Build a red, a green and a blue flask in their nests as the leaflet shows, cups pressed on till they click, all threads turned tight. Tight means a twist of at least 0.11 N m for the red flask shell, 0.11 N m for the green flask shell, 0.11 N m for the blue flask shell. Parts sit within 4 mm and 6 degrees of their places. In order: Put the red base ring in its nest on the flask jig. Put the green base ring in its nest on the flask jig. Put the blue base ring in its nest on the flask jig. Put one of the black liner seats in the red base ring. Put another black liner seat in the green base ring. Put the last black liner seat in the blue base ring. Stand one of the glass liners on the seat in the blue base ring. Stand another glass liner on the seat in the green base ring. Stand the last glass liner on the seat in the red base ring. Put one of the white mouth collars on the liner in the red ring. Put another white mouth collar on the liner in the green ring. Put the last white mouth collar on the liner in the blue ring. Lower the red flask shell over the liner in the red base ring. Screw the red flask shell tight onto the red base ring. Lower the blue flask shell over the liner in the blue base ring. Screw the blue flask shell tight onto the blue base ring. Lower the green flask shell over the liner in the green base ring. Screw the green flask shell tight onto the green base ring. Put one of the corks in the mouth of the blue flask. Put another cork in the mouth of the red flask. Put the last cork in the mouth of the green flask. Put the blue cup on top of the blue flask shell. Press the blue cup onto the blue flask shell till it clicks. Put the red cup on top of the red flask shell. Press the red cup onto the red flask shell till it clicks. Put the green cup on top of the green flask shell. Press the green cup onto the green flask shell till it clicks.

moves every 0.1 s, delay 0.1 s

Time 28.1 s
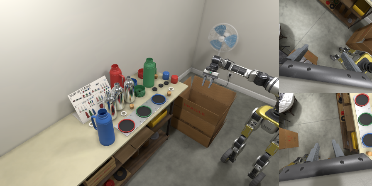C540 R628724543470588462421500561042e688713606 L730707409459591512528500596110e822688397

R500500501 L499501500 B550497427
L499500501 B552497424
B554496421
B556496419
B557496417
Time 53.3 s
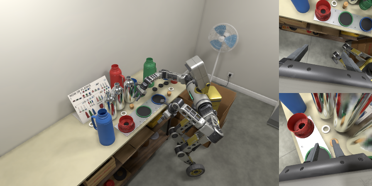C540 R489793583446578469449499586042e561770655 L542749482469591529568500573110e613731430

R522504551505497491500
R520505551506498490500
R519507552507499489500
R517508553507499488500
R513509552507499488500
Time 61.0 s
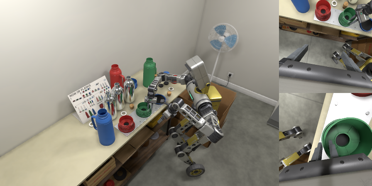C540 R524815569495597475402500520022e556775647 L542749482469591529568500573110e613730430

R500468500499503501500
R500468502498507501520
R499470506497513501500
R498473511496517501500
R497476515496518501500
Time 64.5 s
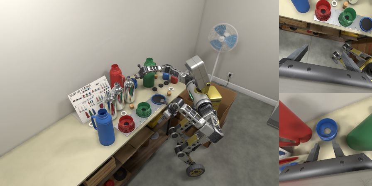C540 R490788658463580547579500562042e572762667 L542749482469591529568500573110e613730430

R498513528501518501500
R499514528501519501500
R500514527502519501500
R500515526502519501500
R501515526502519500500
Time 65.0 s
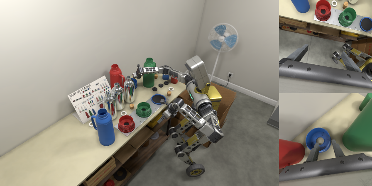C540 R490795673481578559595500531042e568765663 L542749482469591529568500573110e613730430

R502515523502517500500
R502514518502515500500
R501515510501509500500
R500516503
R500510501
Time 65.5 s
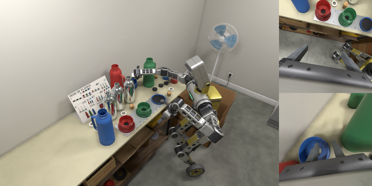C540 R490803682497577564600499506042e563767658 L542749482469591529568500573110e613730430

R500503500
hold
hold
R500508499500501501500
R500517498
R500523499
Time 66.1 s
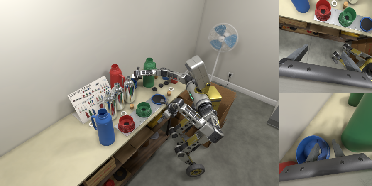C540 R490807682497577564600500505042e564768658 L542749482469591529568500573110e613730430

R500524500
R500520500
R499513499
R500507499
hold
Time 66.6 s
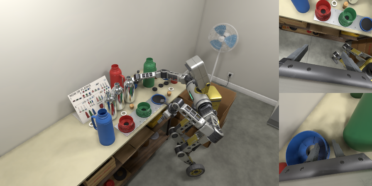C540 R490817682496577564600500505042e564772657 L542749482469591529568500573110e613730430

hold
R500499500500500500460
R499499500500500500460
R499500500500500500460
R500500500500500500488
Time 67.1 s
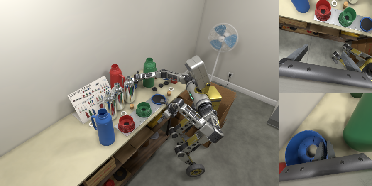C540 R490817682496577564600500505006e564773657 L542749482469591529568500573110e613730430

hold
hold
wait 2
R500488500
R500474500
R500461500
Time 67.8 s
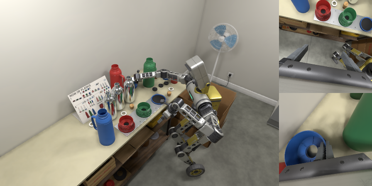C540 R490814682497577564600500505005e564772657 L542749482469591529568500573110e613730430

R500455500
R499452500500496500500
R499453499500490500500
R499458499500485500500
R498463499500482500500
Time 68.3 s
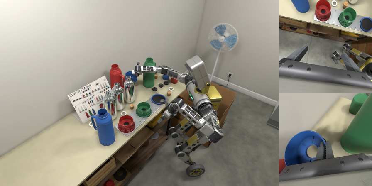C540 R490790682490577563599500515005e564763660 L542749482469591529568500573110e613730430

R497465499500481500500
R497466498500481501500
R498466498500482501500
R499466498500482500500
R499466497500481500500
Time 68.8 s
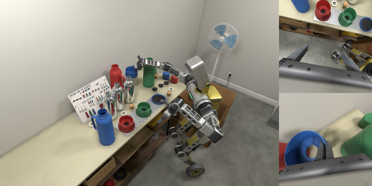C540 R489771681469577556588500548005e570757666 L542749482469591529568500573110e613730430

R499466496500481501500
R499466496500481501500
R499466496500481500500
R500467495500482500500
R501467494500482501500
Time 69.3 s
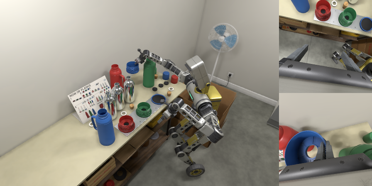C540 R489753679451577542565501576005e574752668 L542749482469591529568500573110e613730430

R502467493500481501500e504486501
R503468492500481500500
R505469489500482500500
R507472486500482500500
R510478481500481501500
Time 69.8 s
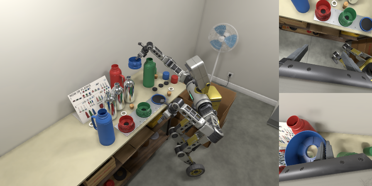C540 R490735674439576522535501594005e574745668 L542749482469591529568500573110e613730430

R512487475500481501500
R512497472500481500500
R511505470500481500500
R510509470500481500500
R510510469500481500500
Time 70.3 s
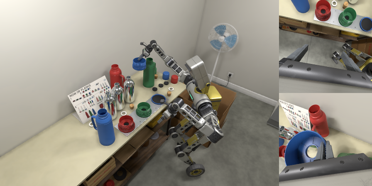C540 R496732659435576500500500600005e577745670 L542749482469591529568500573110e613730430

R509510469500481500500
R509511469500482499500
R510511469500482499500
R510511469500481500500
R511511470499481500500
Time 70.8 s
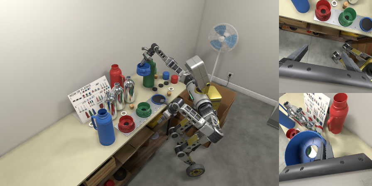C540 R501738643439576478466499594005e580749672 L542749482469591529568500573110e613730430

R512511471499481500500
R513511472500481500500
R514511472500481500500
R516512473500481500500
R517511474500481500500
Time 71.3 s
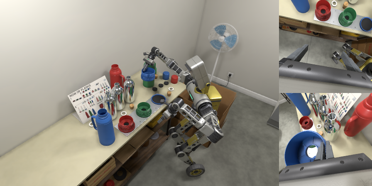C540 R508744627450576458435499576005e582753673 L542749482469591529568500573110e613730430

R519511476500481500500
R521511478500481500500
R523513480500481500500
R523515482500481500500
R522518485500481500500
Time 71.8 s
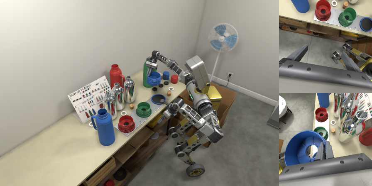C540 R519751615467576444413498549005e584756675 L542749482469591529568500573110e613730430

R521520487500481499500
R519523489500481499500
R517525492500482500500
R515527494500482500500
R514528495500481500500
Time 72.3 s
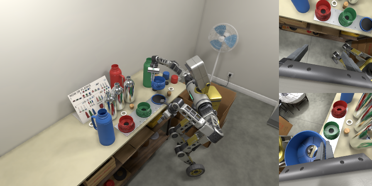C540 R530763608488576436401498516005e588758676 L542749482469591529568500573110e613730430

R512529496500481500500
R510529497501481500500
R509529498501481500500e494506497
R508530499501481500500e494506497
R507530499500482500500e491507495
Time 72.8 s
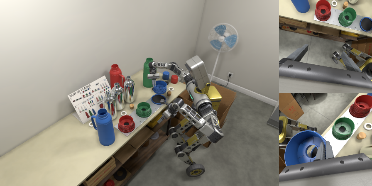C540 R536779607511576437402498480005e588762676 L542749482469591529568500573110e613730430

R506530500500482499500e491509495
R505531501501481500500
R504531501501482500500
R503534500500487500500
R502536500500493500500
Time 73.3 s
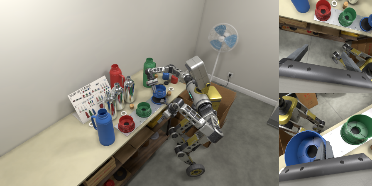C540 R538796607532577444414498449005e583767673 L542749482469591529568500573110e613731430

R501531501
R500521501
R500511500
R500503500
hold
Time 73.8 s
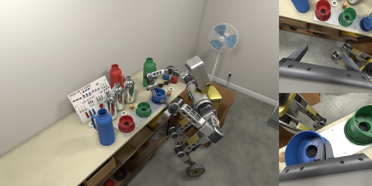C540 R539808607534577445416498445005e583771673 L542749482469591529568500573110e613731430

hold
hold
R499507500
R498514500500499499500
R499516500
R500513500
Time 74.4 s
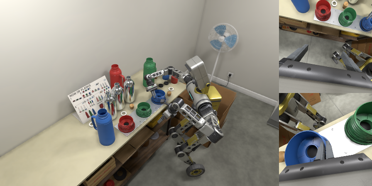C540 R538812607535576446417499445005e582772672 L542749482469591529568500573110e613731430

hold
R500502500
hold
hold
R500501500
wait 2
R500501500500500500517
hold
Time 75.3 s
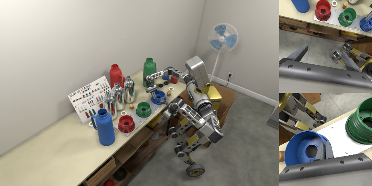C540 R538814607535577446417499445005e582773672 L542749482469591529568500573110e613731430

hold
hold
R500498500
R500487500
R500475499500501500500
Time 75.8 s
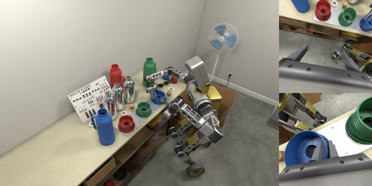C540 R538814607535577446417499445022e582773672 L542749482469591529568500573110e613731430

R500467499499504500500
R499465499499508500540
R497465499498513499540
R495466498497517498540
R494466498497519499522
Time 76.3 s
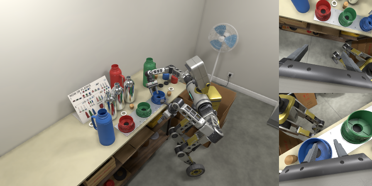C540 R538798606529576441411499455062e584768674 L542749482469591529568500573110e613731430

R494466498497519499500
R492466499497519499500
R490467499497519499500
R490468499497519500500
R489467499497519500500
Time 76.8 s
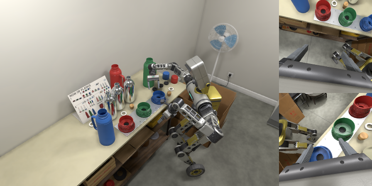C540 R534780606507572431401499489084e590763677 L542749482469591529568500573110e613731430

R488467500497519500500
R487468500497519500500
R486468501498519500500
R485468501498519501500e495493499
R484469501498519501500e493493498
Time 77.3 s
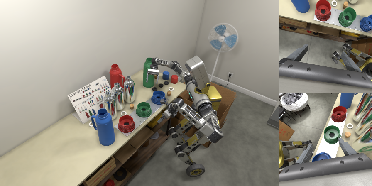C540 R527762606481569430403500525084e591759678 L542749482469591529568500573110e613731430

R484469502498519501500e490494496
R484469503498520501500e488494494
R483469503499520500500e486491492
R483470504499519500500e483489491
R482470504499519501500e481489489
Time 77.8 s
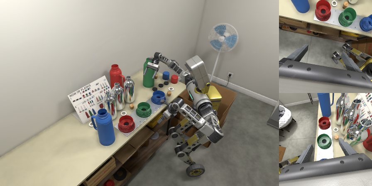C540 R519747607459566438416500555084e585755675 L542749482469591529568500573110e613730430

R482471505499520501500
R482471507499520501500
R481472508500519500500
R481473509500519500500
R482474512500520500500
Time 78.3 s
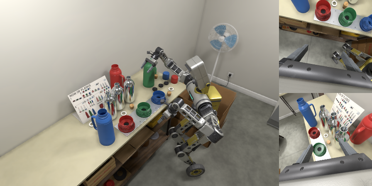C540 R509729610437565458444500583084e575748668 L542749482469591529568500573110e613730430

R483477516500520500500
R486486522500519500500
R490496527500519500500
R498509528501520500500
R505518526501520499500
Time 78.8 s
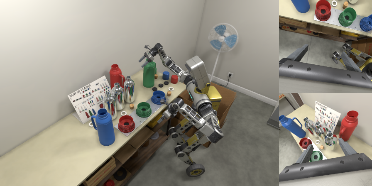C540 R500720620427566483478501597084e570741663 L542749482469591529568500573110e613730430

R509524523500519499500
R510526521500519499500
R512528520500519498500
R513528519500519497500
R514528518499519497500
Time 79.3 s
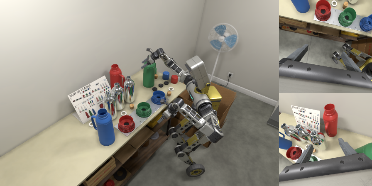C540 R505732633426567510514500599084e576746669 L542749482469591529568500573110e613731430

R514527516499519497500
R515528515499519497500
R515528515499519497500
R515529515499519497500
R516528514498519497500e510501506
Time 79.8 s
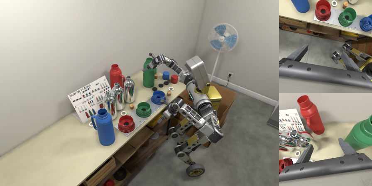C540 R513747642438571534548501588084e580750672 L542749482469591529568500573110e613731430

R516528513498519497500e512494506
R516528513498519497500e513491506
R516529512497519497500e512491505
R516529512497519497500e510493504
R516529511497519497500e508494503
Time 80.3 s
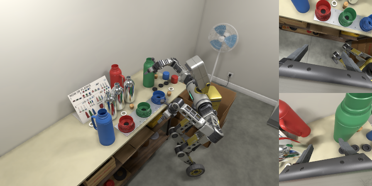C540 R522763649457575550576501565084e586748675 L542749482469591529568500573110e613730430

R516529511496519497500e507498503
R516529510496519498500e505500502
R516530510496519498500e504503502
R515530509496519498500e503505502
R515530508495519498500e503507502
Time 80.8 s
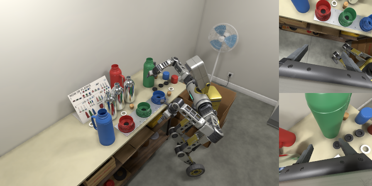C540 R530779655479580556594501534084e590747677 L542749482469591529568500573110e613730430

R514529507495518499500e505507503
R514531507495515499500 L500500500
R515539509495509499500
R515547509494504499500
R512549507494501500500
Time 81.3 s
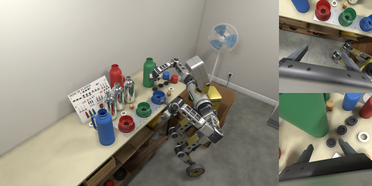C540 R538797659497585552600500506084e594752679 L542749482469591529568500573110e613731430

R508545504495500500500
R504535502497499500500
R501523501
R500511500499500500500
R500503499
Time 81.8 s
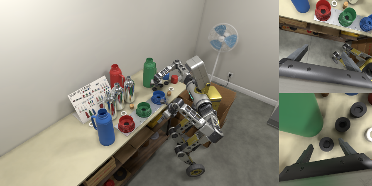C540 R542818661497589546600500505084e599757680 L542749482469591529568500573110e613731430

hold
hold
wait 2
R500509500
R500518501
R500519501
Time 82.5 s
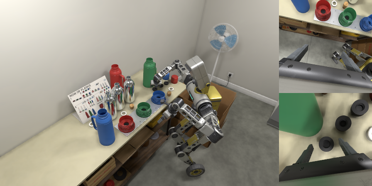C540 R542820661498589545600500505084e599757680 L542749482469591529568500573110e613731430

R500514500
R500508500500499500500
R500503500
hold
R500500500500500500460
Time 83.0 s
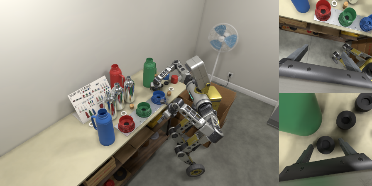C540 R542826661497589545600500506084e598757680 L542749482469591529568500573110e613731430

R500500500500500500460
R500500500500500500460
R500500500500500500490
R500500500500500500490
R500500500500500500490
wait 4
R500487500
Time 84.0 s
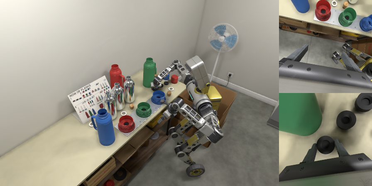C540 R542826661497589545600500506057e598757680 L542749482469591529568500573110e613731430

R498475497
R488473486500496500500
R477478473500491500500e473487490
R469481464500486500500e463482485
R466483459500483500500
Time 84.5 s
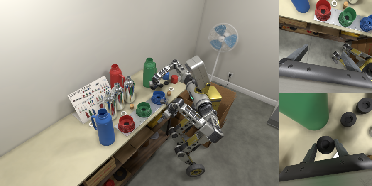C540 R535815653493589545599500515057e593755678 L542749482469591529568500573110e613730430

R465485457500481500500
R465486456500480500500
R466486456500481501500
R466485456500481501500
R466486456499481500500
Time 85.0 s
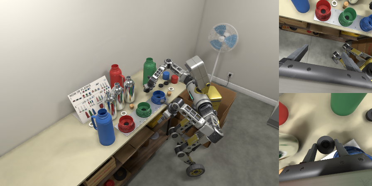C540 R516807630478589540588500548057e573746667 L542749482469591529568500573110e613730430

R467487457499481500500e475488472
R467487456500481501500e477488471
R468486456500480501500e479490470
R469487456500480500500
R470487456500481500500
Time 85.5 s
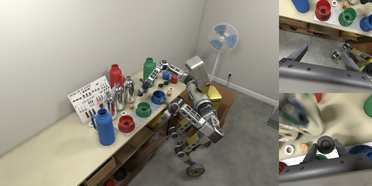C540 R498800607465589530565499576057e559741651 L542749482469591529568500573110e613730430

R471488456500481500500
R472488456499481501500
R474489456499481501500
R475489455500481501500
R476490455500481500500
